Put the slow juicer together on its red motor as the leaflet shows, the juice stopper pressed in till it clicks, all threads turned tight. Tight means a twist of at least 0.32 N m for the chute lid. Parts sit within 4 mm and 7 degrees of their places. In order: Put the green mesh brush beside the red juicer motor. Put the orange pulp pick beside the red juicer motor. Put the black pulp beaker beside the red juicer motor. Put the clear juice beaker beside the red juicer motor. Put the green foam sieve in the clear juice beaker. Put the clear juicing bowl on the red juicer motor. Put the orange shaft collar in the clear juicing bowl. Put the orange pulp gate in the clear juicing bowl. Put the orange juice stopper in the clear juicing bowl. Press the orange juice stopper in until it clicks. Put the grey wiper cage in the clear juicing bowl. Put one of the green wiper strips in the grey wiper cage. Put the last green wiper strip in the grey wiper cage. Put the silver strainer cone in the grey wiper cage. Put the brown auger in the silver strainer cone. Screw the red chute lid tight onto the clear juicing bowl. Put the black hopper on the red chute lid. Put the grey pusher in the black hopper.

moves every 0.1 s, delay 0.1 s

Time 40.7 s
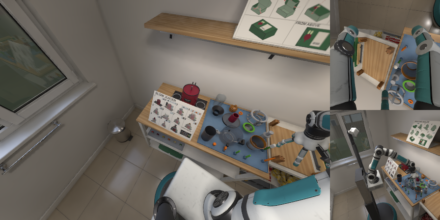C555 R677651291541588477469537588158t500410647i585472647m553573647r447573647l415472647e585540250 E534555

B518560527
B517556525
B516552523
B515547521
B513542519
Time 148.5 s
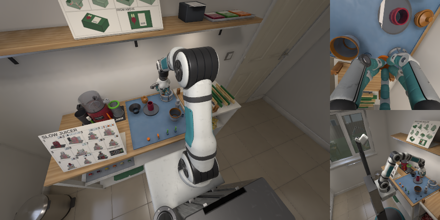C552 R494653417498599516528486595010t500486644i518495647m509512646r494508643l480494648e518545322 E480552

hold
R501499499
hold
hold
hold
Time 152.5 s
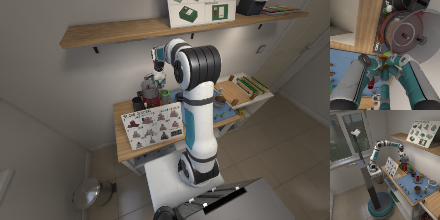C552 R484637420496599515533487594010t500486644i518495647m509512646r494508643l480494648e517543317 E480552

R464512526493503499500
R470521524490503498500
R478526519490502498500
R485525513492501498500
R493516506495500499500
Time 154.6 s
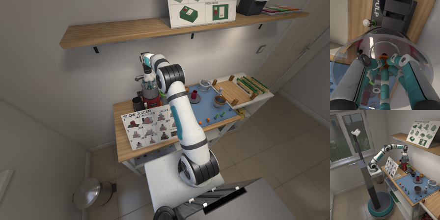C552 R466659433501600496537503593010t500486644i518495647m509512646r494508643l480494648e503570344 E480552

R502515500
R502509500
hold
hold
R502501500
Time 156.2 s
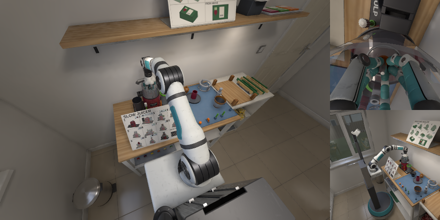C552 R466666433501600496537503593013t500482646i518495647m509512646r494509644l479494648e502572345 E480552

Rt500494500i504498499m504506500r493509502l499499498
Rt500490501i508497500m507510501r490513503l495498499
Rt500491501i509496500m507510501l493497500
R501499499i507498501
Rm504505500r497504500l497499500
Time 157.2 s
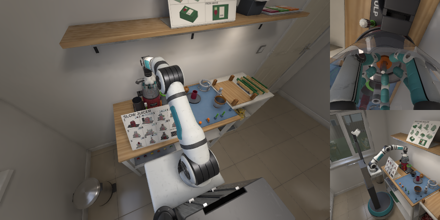C552 R466663433501600496537503593040t500472647i527492646m516522646r484523646l473491646e502572345 E480552

R502473500m503504501
R501472500
R502472500m502501500
R505473497m500499500r501499500
R510474495501499500500m498497499
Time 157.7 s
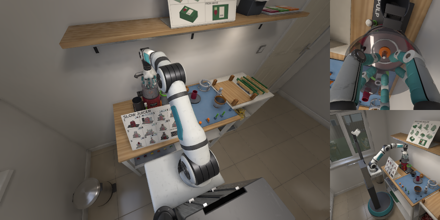C552 R466650433501600496537503593044t500472647i527492646m519526647r482524647l473491646e503568343 E480552

R516478492503497501500
R520483490504496501500
R514490493m499499500
hold
R501500500
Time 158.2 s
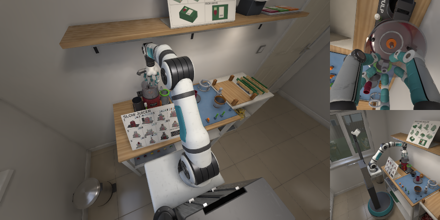C552 R472641430500600501533499594041t500472647i527492646m517523646r483523647l473491646e508559336 E480552

hold
Ri501500501
Rt500491503i512496504m505507503r495507503l488496504
Rt500471506i536488506m517523506r483523506l461487505
Rt500452503i562480497m528539503r473538503l439480498
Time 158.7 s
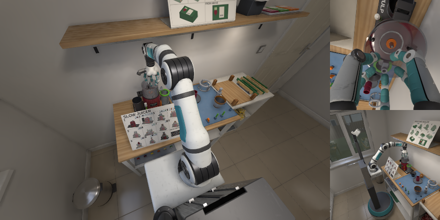C552 R473641430501600500533499594049t500467648i532490649m519526648r481526649l468490649e508559336 E480552

Rt500452497i572476481m530542497r470541497l433478484
Rt500467495m522530494r478531494l454485483
Rt500481495m512516495l476492487
Ri511496490r495507497l487496491
Ri505499495l490497492
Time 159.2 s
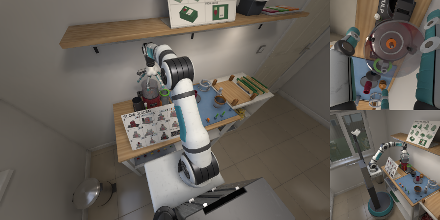C552 R473641430501600500533499594158t500411647i609464633m552571647r448572647l396466636e508559336 E480552

Rt500500499
R504498499501499500500t500506500m499499500r501499500
R515494495502497500500t500509500m497496500r503496500
R528489489504495500500t500511500m495494500r505493500
R540490486504493500500t500511500m494492499r506492499
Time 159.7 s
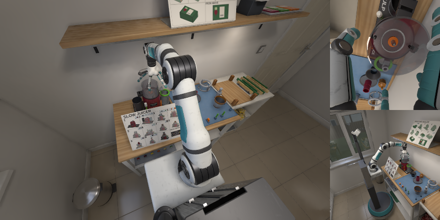C552 R477640429501600503530497595155t500416647i612464629m551569647r450570647l388463630e510557334 E480552

R547494485504492500500t500508500m494492499r506492499
R551501487503492500500t500506500m494492499r506492500
R553507488503492499500t500504500m494492500r506491500
R553512489502492497500t500504500m494491500r506491500
R551515489501492496500t500506500m493491500r507490500
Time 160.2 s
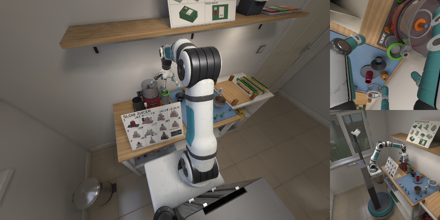C552 R502640422501600510516490598126t500428647i612464629m541557646r459557647l388463630e520545322 E480552

R550518489500492496500t500507500m493491500r507491500
R549521488500493496500t500508500m493491500r507490500
R548522487500493496500t500508500m493490500r507490500
R546523485500493496500t500508500m493490500r507490500
R545525483499493496500t500508500m493490500r507490500
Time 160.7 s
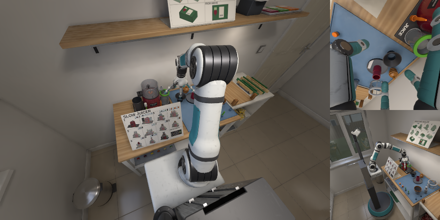C552 R529652416506599510500490599096t500439647i612464629m531543646r469543646l388463630e528543319 E480552

R544525482499493495500t500508500m493490500r507490500
R544526481499494495500t500509500m493490500r507490500
R543526480499494496500t500510500m493490500r507490500
R542526479499494496500t500511500m493490500r507491500
R542526478499494495500t500511500m494491500r506492500
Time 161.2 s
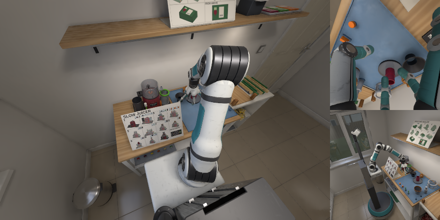C552 R553666406512599510487492599063t500453647i612464629m521529647r479529647l388463630e535543319 E480552

R542526478498493495500t500511500m497496500r503496500
R541526478498493495500t500511500m497497500r502497500
R541527478499494495500t500511500
R541527477499494496500t500504498i500500501m497495498r503496498
R540527476499494496500t500514494i498500502m491488494r509488494l502501502
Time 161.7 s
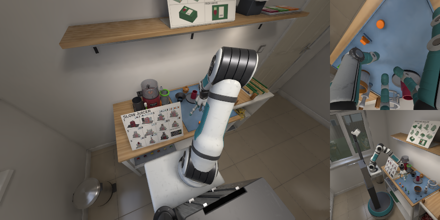C552 R575681395519598509474496597041t500470647i612464629m516523647r484522647l388463630e543545322 E480552

R539527477499495495500t500502500i500499500m501500500r500500501l500500499
R532526481499496496500t500505499i499500501m498497499r502497499l501500500
R523522486499497497500t500512494i495502504m495492495r506492495l502501502
R512513492500498498500t500498502i501500499m503504502r497504501l498499499
hold
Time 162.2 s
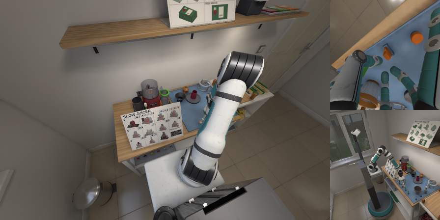C552 R592695385524597509466500594018t500482641i610464632m510513642r490514642l389464630e552551326 E480552

hold
hold
hold
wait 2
R499499499
hold
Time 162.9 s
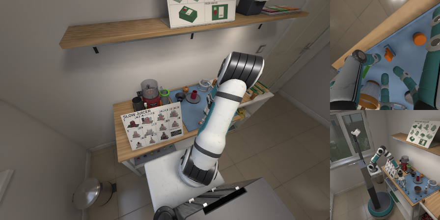C552 R593695385524597509466500594038t500473647i613463629m516522647r484522646l389464631e553551327 E480552

hold
hold
R499509499
R499518499
R499520499
R500515499
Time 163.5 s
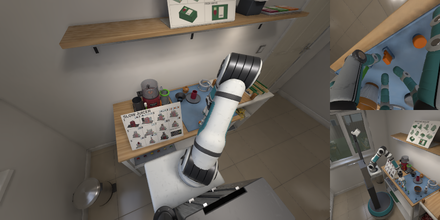C552 R592699385524597509466500594038t500473647i613463629m516522647r484522646l389464631e554553329 E480552

R500508499
R500502498500501500500
hold
hold
R500499499t500502500m499499500r501499501
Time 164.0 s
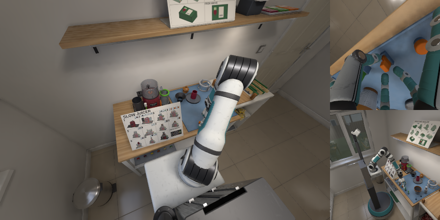C552 R592704385524597509467500594038t500473647i613463629m516522647r484522646l389464631e555556332 E480552

Rt500506500m497496500r503497501
Rm495493500r505494500
Rt500506500m497496500r503495500
Rt500506500m496496500r503495500
Rt500502499m498498499r501498499
Rt500507497i497501503m496494497r504494497l500501500
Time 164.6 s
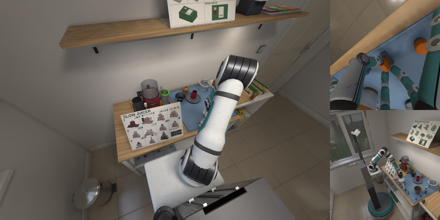C552 R592704385524597509467500594024t500481647i613463629m512516647r488517647l389464631e555556332 E480552

Rt500512493i494502505m493490494r507490494l503501503
R500498499t500515492m492489493r508489493l506502505
R500491499i494502505l506502505
R499483499i494502505l506502505
R497478500500499500500i494502505l506502504
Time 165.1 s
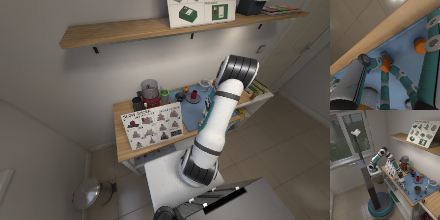C552 R592703384524597509467500594019t500483646i607465634m511514646r489514646l394466636e555555331 E480552

R494477500i494502504
R488477501499499501500i494502504m492490493l503501502
R485479501499498501500i494502504l505501503
R489487501i493502504l506502503
Ri493502504l504501502
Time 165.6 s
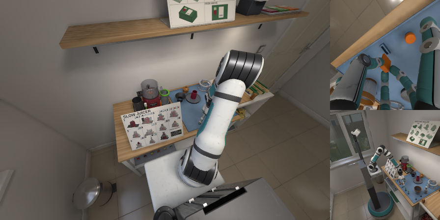C552 R587691385523597508465500593019t500484646i598468640m510514646r489514646l401468640e550548324 E480552

Rl504501502
Ri496502502l504501502
R499497500
R489487501500499501500
R478476503499497501500i498500501r508491494l503501501
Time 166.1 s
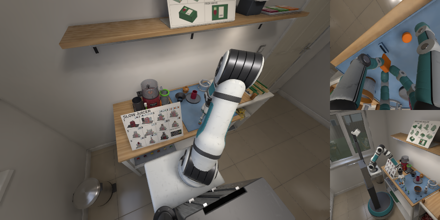C552 R586690386523597508464501593019t500484646i591471645m510514646r489514646l408470644e549548324 E480552

R469468504499496502500
R464464504499496502500
R462462505498495502500
R461462505498495503500
R460463506499496503500
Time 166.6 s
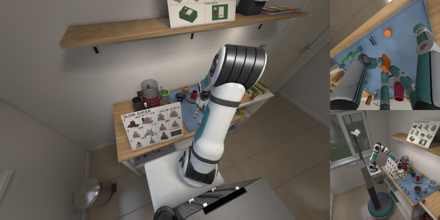C552 R570673389520598508458501591019t500484646i589471645m510514646r489514646l411471645e540540314 E480552

R460465506499496503500
R459466507499496502500
R458466507499496502500
R457468506499497503500
R456470506499497503500
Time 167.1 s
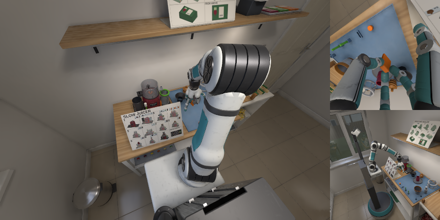C552 R547654392516598507451501587019t500484646i589471645m510514646r489514646l411471645e532536303 E480552

R454473506
R453476507500498501500
R452479507
R450482506500500502500
R449486505
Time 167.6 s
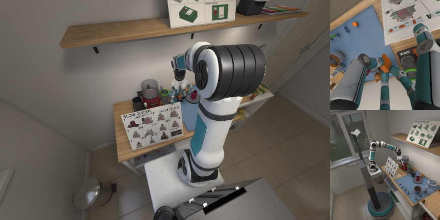C552 R522640396513599507447501585019t500484646i589471645m510514646r489514646l411471645e527535300 E480552

R449489505501501501500
R448491505
R448493505501502501500
R448496505501503501500
R448498506501503500500
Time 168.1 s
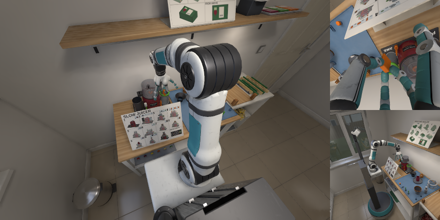C552 R493634400513599508449499586019t500484646i589471645m510514646r489514646l411471645e519537305 E480552

R448500507501503500500
R448502509500503500500
R449505512500503499500
R451508516501504499500
R455513521501505499500
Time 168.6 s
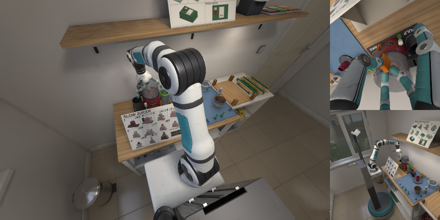C552 R464635405515599508455500589019t500484646i589471645m510514646r489514646l411471645e506545316 E480552

R461517525501505499500
R470521528501505499500
R480522528502505499500
R488521523502504499500
R493518516t500512493m491490493
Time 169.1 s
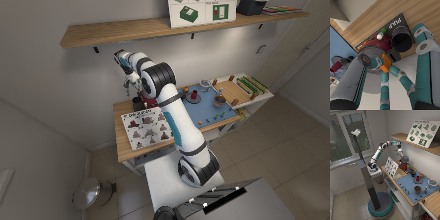C552 R444646418519598507464500593019t500484646i589471645m510514646r489514646l411471645e491564332 E480552

R498511508501501500500
hold
hold
hold
hold
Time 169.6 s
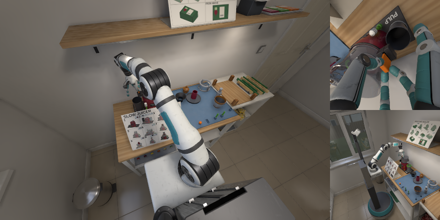C552 R442651423520598508466499594019t500483646i589471645m510514646r489514646l411471645e488571336 E480552

hold
R502499500
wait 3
R503499499500500499500
R504500500501499498500
R504503500
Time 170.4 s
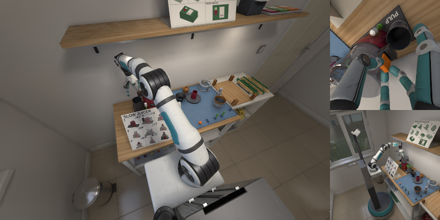C552 R443651423521597509466499594019t500483646i589471645m510514646r489514646l411471645e488571336 E480552

R503505499
R502507499
R501507500
R501504500
hold
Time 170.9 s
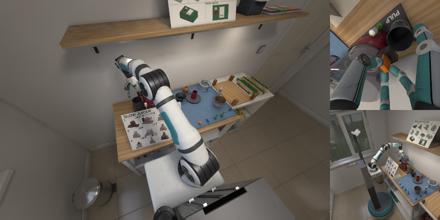C552 R443655424522597509465499594019t500483646i589471645m510514646r489514646l411471645e488571336 E480552

hold
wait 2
R502504499
R502508499
R502508499
R501505499
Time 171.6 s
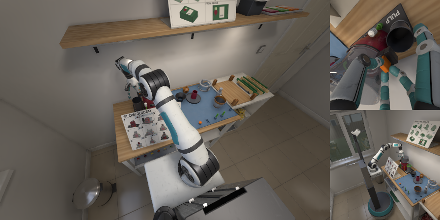C552 R443657423522597509465499594019t500483646i589471645m510514646r489514646l411471645e488572337 E480552

R501502499
hold
R502499499
hold
Rt500509495m493491495r506493496
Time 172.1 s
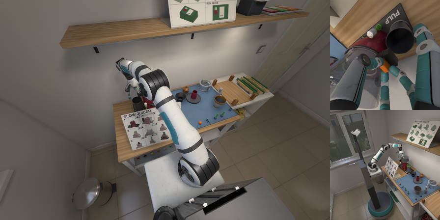C552 R443658423522597509465499594019t500484646i589471645m510514646r489514646l411471645e487572337 E480552

Rt500503499m498497499r502498499
Rt500499500m500501500r500501500
hold
Rt500499499m500501499r500500499
Rm500501499r500500499
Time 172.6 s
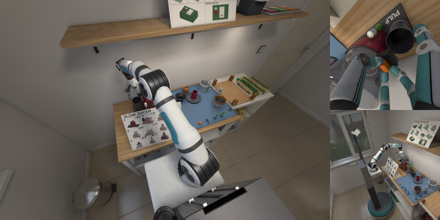C552 R443658423522597509465499594022t500482646i589471645m511516646r488516647l411471645e487572337 E480552

Rt500497500m502502500r498502500
Rt500497500m502503500r498503500
Ri502500499l498500499
Rt500498500i512496493l488496494
R501497499i515495491l484495491
